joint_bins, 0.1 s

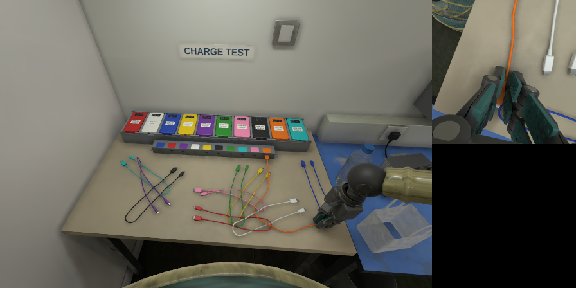R joints 33 103 118 142 -101 -59 139, 367 -428 826, 1 12 -99, 99 -10 0, 11. Torso joints 645. Base. Camera 130 -16 1496, 70 -14 -70, -19 -98 0

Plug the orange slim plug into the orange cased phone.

134 129 134 128 138 120 115 0 128 128 128 128
